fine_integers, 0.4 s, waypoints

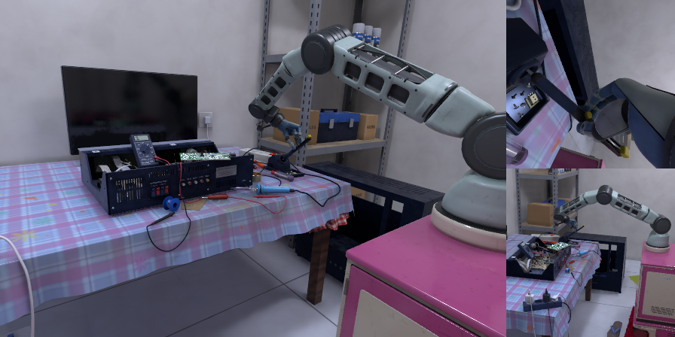R 929 -156 126, -64 2 -77, -3 -100 1, 12, tips 13 27 105, 20 52 105, 5 52 105, -9 36 47, -18 35 43. Camera 72 708 347, 77 -58 -26, -59 -80 5
92916,-15568,12645,-29515,528,10607,1196,1335,2723,10492,1968,5196,10493,533,5163,10514,-857,3578,4687,-1835,3536,4259

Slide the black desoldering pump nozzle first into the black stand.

93176,-15579,12333,-29512,529,10606,0,1407,4242,9989,1864,4465,10242,525,4431,10213,-887,3520,4669,-1802,3536,4249
